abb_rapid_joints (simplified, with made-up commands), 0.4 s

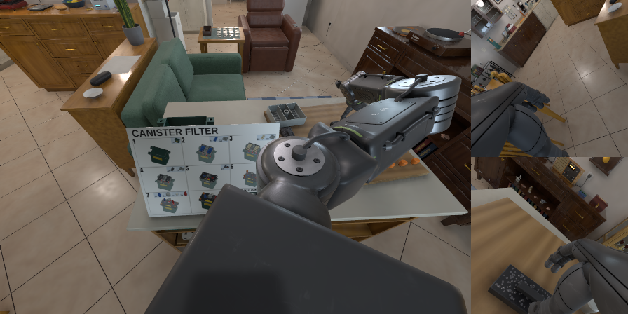R joints 83 127 -114 63 67 -57 96, -84 -817 923, 6 -8 -99, -80 -60 0, 51, tips 12 7 105, 20 70 106, 6 71 106, -8 34 55, -18 33 49. L joints -20 136 38 104 109 -59 44, 514 242 1244, 0 0 -100, -100 0 0, 81, tips 13 10 103, 18 -89 104, 3 -90 105, -11 -90 102, -24 -88 86. Torso joints 740. Base. Head -63 52. Camera 85 -69 1404, 28 -55 -78, -89 -45 0
T_ROB_R: MoveAbsJ [83.0,127.2,-114.1,62.7,67.2,-56.6,96.2], v10, fine, tool0;
T_ROB_R: g_MoveTo 50.8;
T_ROB_R: Set_thumb [12.2,7.3,104.6];
T_ROB_R: Set_index [19.6,70.5,105.6];
T_ROB_R: Set_middle [5.5,71.0,105.5];
T_ROB_R: Set_ring [-8.3,33.8,55.4];
T_ROB_R: Set_little [-18.2,33.4,49.4];
T_ROB_L: MoveAbsJ [-19.5,135.5,37.6,104.3,108.8,-59.4,43.7], v10, fine, tool0;
T_ROB_L: g_MoveTo 80.6;
T_ROB_L: Set_thumb [12.7,10.3,103.3];
T_ROB_L: Set_index [17.8,-89.0,104.3];
T_ROB_L: Set_middle [3.3,-89.5,105.2];
T_ROB_L: Set_ring [-10.6,-90.1,102.1];
T_ROB_L: Set_little [-23.7,-87.9,85.7];
Set_torso [739.9];
Set_base [0.0,0.0,0.0];
Set_head [-63.1,51.6];

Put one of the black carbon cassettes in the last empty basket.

T_ROB_R: MoveAbsJ [87.1,125.6,-120.1,60.1,66.3,-53.7,97.5], v60, fine, tool0;
T_ROB_R: g_MoveTo 29.8;
T_ROB_R: Set_thumb [12.2,19.6,104.6];
T_ROB_R: Set_index [19.6,59.1,105.6];
T_ROB_R: Set_middle [5.5,58.5,105.5];
T_ROB_R: Set_ring [-8.3,33.8,54.8];
T_ROB_R: Set_little [-18.2,32.4,50.4];
T_ROB_L: MoveAbsJ [-19.6,135.6,37.6,104.3,108.8,-59.5,43.7], v10, fine, tool0;
Set_base [0.1,0.0,0.0];
Set_head [-63.0,51.6];
